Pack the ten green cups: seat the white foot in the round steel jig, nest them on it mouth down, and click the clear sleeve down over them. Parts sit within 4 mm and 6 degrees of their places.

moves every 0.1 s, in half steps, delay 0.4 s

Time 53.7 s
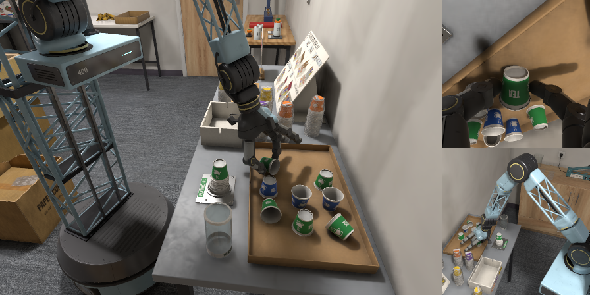C535 R530623405533594490570483570038t500468676i530615665m500528678r470618662e458456431

R464466478554528500500
R461466477551528499500
R456470475551528499500
R452472477554528500500
R451476474554530500500
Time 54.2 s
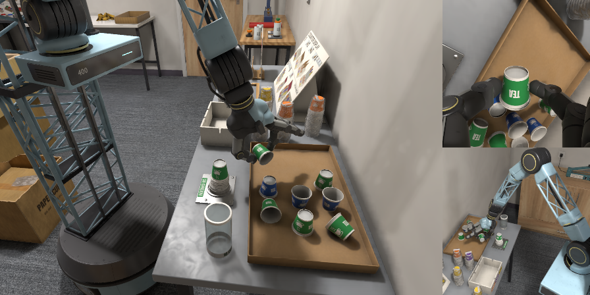C535 R522611401535591523584459536037t500468676i530614666m500528678r470616664e444451415

R452478475554530500500
R450482476554528500500
R452484475552528501500
R452490477551528499500e457544437
R457494482553528498500
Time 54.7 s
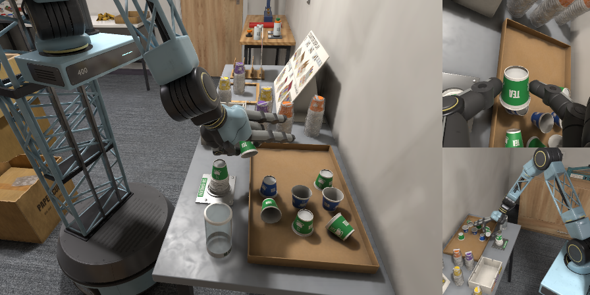C535 R510603395545573551588453491037t500468676i530614666m500528678r470616664e430454397

R462498483554528500500
R465502484554528500500
R469506487551530499500
R473512491547528499500
R478518493542524499500
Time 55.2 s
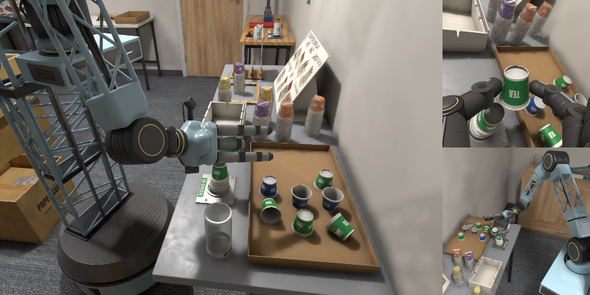C535 R499599390559548565580465452037t500468676i530614666m500528678r470616664e417463380

R487522496531516500500
R495522498520510499500
R498514501
hold
hold
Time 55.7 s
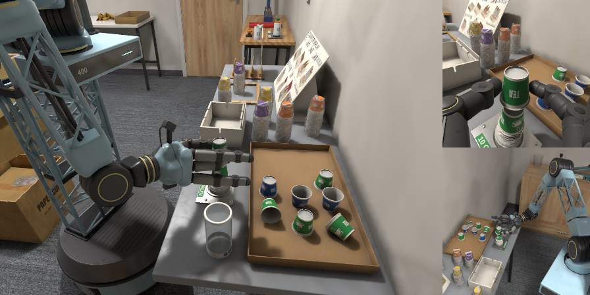C535 R492600387576519562564493424037t500468676i530614666m500528678r470616665e405479366

hold
R500508496501500502500
R498520492
R499534494e512528492
R500544500
R501544502
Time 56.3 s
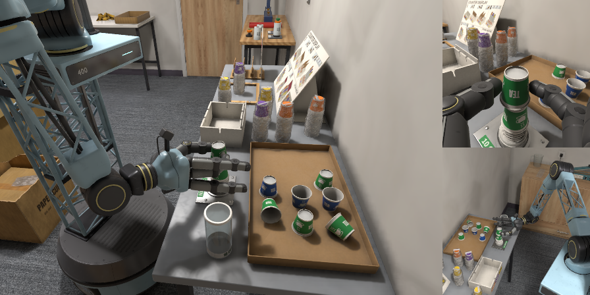C535 R491603386579513560561500421037t500468676i530614666m500528678r470616665e404485363

R500538500i500504497m500498500
R500524500t500501500i500502499m500499500
R501514502t500499500i500501500m500501500
Ri500499501
Rt500499500m500501500
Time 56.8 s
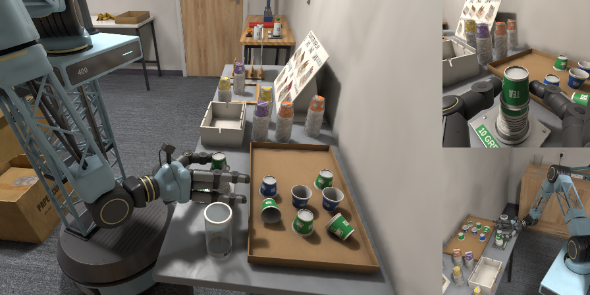C535 R491612385579513560561501421037t500468675i530614666m500528678r470616665e406493360

Rt500499500
Rt500497500m500503500
Rt500497500
Rr500501500
Rt500499500i500505496m500502500r500505496
R498498501t500499500i500507494m500502500r500506495
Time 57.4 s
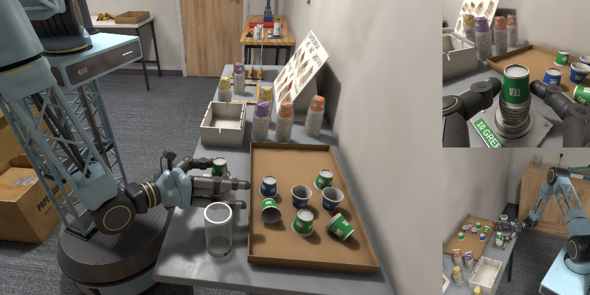C535 R491616385579514560561501421040t500467676i530615666m500530678r470616665e406496359

R497484499t500498500i500507494m500503500
R495462496i500506495r500505496
R497430490499500503500t500498500i500504496r500505496
R501408484501504506500r500504496
R518410478499512516500e484396544
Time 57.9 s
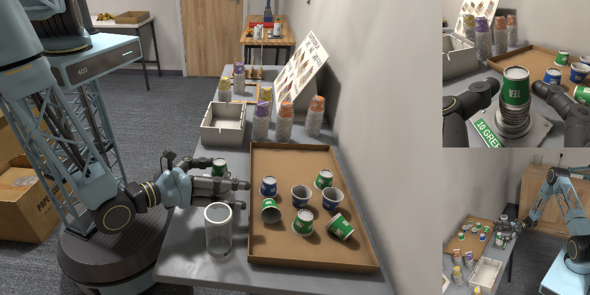C535 R491616385579514560561501421046t500464676i530617664m500533678r470618663e406496359

R533424472500520527500r500503497e495390556
R546444467501526538500i500501499r500503497
R556466465501532547500
R565486465500534549500
R571500464499536550500r500503497
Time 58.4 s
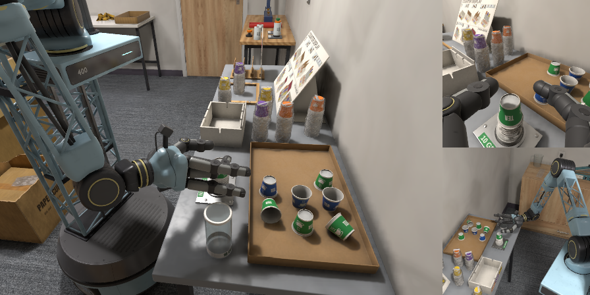C535 R491600382580517558558503419050t500462676i530623658m500535678r470622660e402477366

R573510463498534548500
R570516466499530546500r500503497
R566520466498528541500r500503497
R559522470496526536500r500503497
R554522475497524533500r500506494
